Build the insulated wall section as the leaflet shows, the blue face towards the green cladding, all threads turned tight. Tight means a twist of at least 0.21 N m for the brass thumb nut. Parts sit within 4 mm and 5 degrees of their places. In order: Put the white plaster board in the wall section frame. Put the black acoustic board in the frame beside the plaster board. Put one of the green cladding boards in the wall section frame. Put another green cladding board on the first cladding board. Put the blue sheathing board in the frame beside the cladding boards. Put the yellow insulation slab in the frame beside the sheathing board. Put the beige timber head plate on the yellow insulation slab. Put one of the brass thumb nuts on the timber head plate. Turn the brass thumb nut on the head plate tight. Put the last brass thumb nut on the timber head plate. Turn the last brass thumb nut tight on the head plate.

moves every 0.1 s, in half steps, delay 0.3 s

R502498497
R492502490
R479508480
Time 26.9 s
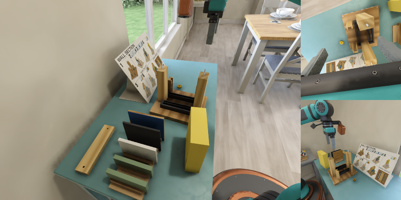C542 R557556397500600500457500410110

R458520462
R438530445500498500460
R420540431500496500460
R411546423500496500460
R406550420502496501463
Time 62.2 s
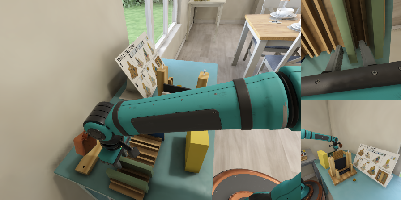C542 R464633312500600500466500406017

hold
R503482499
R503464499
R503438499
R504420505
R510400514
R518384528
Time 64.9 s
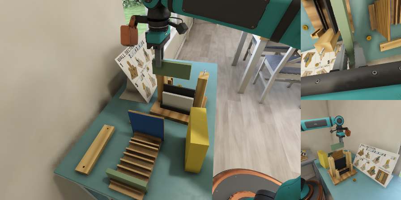C542 R508570382499600499461499408015

R564540601
R555570586
R541598563
R529616544
R517622525
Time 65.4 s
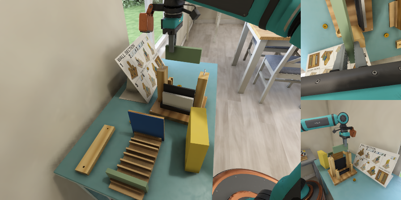C542 R522571405500600499458499409015

R511614512
R505590503
R501564498
R499536497
hold
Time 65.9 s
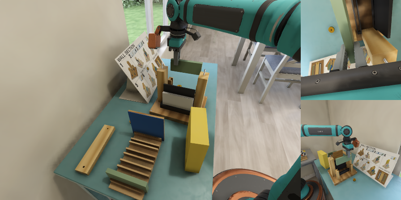C542 R527595413500600499458499409015

hold
R502496497500502500500
hold
hold
hold
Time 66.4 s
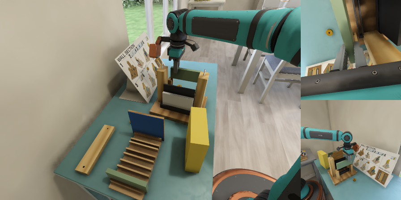C542 R527602414500600499458499409015

hold
hold
R499496497
hold
R500496496
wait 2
R499504497
R499512497
R499518497
R502518497
R502512497
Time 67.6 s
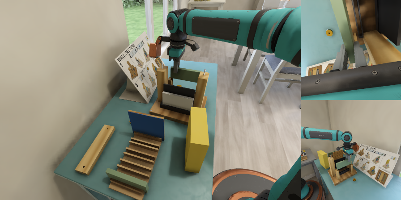C542 R527602413500600499458499409015

hold
hold
hold
R501510498
R501528498
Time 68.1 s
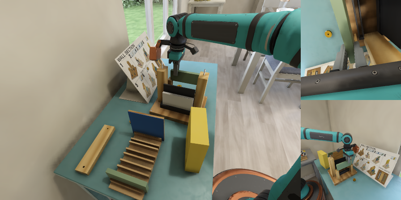C542 R527606413500600499458499409015

R501554498
R499572497
R499582497
R500582496
R502568497
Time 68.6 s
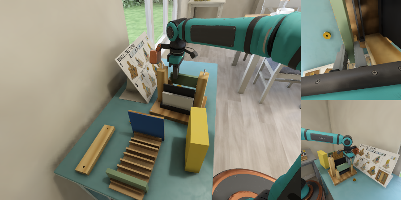C542 R527614413500600499458499409015

R502552497
R501532498
R501520498
hold
hold
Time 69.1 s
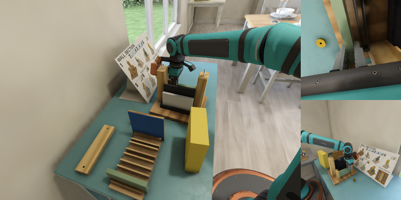C542 R527628413500600499458499409015

hold
R501498498500500500511
hold
hold
hold
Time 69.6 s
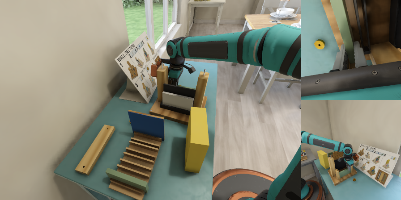C542 R527630413500600499458499409026

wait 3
R500478496
R500456496
R500422496
R500396496
R497374493
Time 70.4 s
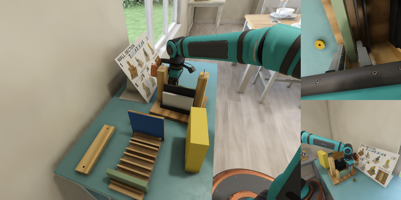C542 R527627413500600499458499409026

R494364487
R486364473
R475370456501498498500
R462390433
R451412413500498500510
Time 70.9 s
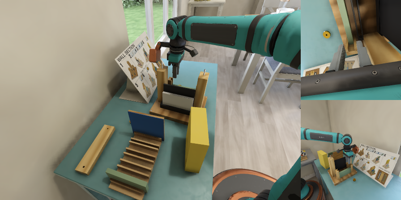C542 R526602411500600499458499409026

R441442395500498500500
R436470384
R431498381500496500500
R432516379
R431528381
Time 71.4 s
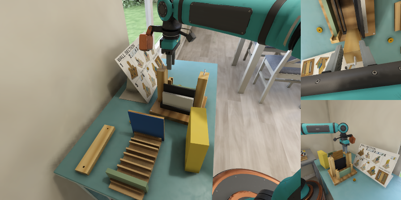C542 R515585394501600500459500409036

R433534380499498502500
R432536382
R432538382499498502500
R432538382499498502500
R432538382499496502500
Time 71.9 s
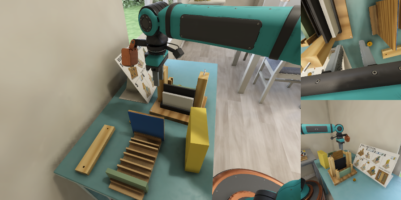C542 R500590368501600500461501408036

R432538382
R432538382
R431540384499498502500
R431540384
R431542384499496502500
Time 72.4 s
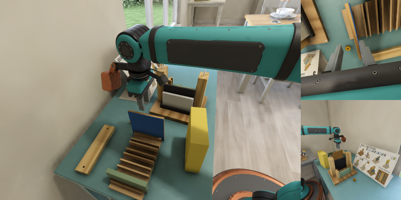C542 R485599344501600501463501407036

R433542385
R433546385
R434548388499498502500
R439556393
R446560405497498501500
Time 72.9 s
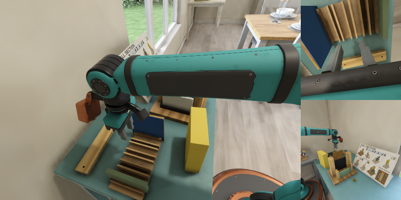C542 R471607319500600501465501406036

R461558431
R475550456
R488532481
hold
hold
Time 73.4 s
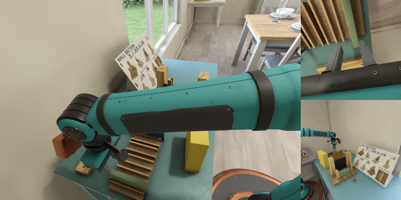C542 R460620301501600500466500406036

hold
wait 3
R503498502
hold
hold
hold
